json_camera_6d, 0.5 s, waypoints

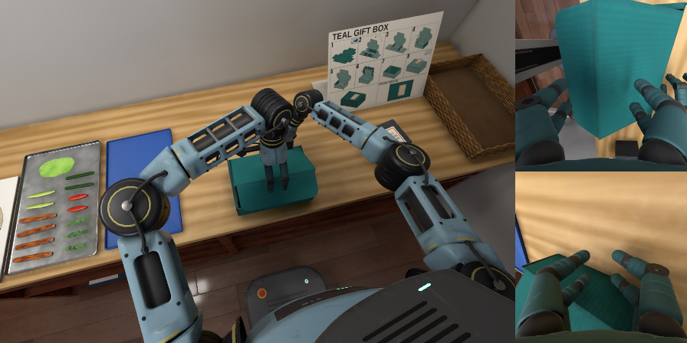R 46 -100 888, -47 47 75, 83 -7 56, 28, tips 19 -22 131, 19 22 131, -19 22 131, -19 -22 131. L 43 0 677, 6 55 83, -18 -81 56, 85, tips 19 51 131, 19 -51 131, -19 -50 131, -19 50 131. Base. Camera 1681, -2 -42 -91
{"right": {"position": [0.046, -0.100, 0.888], "rotation": [-0.319, -0.879, 0.354, 0.825, -0.074, 0.560], "gripper": 0.028, "thumb": [0.019, -0.022, 0.131], "index": [0.019, 0.022, 0.131], "middle": [-0.019, 0.022, 0.131], "ring": [-0.019, -0.022, 0.131]}, "left": {"position": [0.043, 0.000, 0.677], "rotation": [-0.981, 0.186, -0.050, -0.182, -0.811, 0.556], "gripper": 0.085, "thumb": [0.019, 0.051, 0.131], "index": [0.019, -0.051, 0.131], "middle": [-0.019, -0.050, 0.131], "ring": [-0.019, 0.050, 0.131]}, "base": [0.000, 0.000, 0.000]}

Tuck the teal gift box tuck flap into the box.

{"right": {"position": [0.046, -0.097, 0.887], "rotation": [-0.319, -0.879, 0.354, 0.826, -0.074, 0.559], "gripper": 0.028, "thumb": [0.019, -0.022, 0.131], "index": [0.019, 0.022, 0.131], "middle": [-0.019, 0.022, 0.131], "ring": [-0.019, -0.022, 0.131]}, "left": {"position": [0.049, 0.008, 0.690], "rotation": [-0.978, 0.198, -0.058, -0.197, -0.806, 0.559], "gripper": 0.085, "thumb": [0.019, 0.051, 0.131], "index": [0.019, -0.051, 0.131], "middle": [-0.019, -0.051, 0.131], "ring": [-0.019, 0.051, 0.131]}, "base": [0.000, 0.000, 0.000]}
